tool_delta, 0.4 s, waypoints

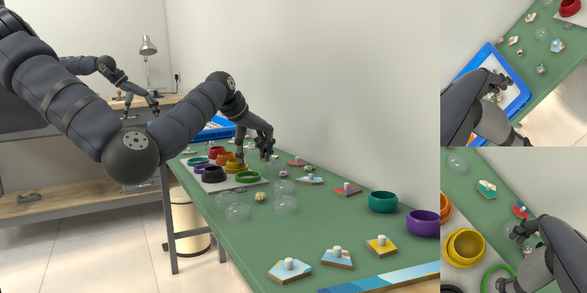R 69 245 917, -2 100 3, 82 0 57, 65, tips 15 7 125, 24 87 126, 7 87 125, -10 40 66, -21 40 59. L -315 166 1361, 0 100 0, -100 0 -9, 96, tips 15 12 123, 21 -106 124, 4 -106 125, -13 -107 122, -28 -104 102. Base. Camera 301, -2 22 97, 100 8 0

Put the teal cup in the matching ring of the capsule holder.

R382514489498506552501t500499500i500501500m500500500l500499501 L500500500
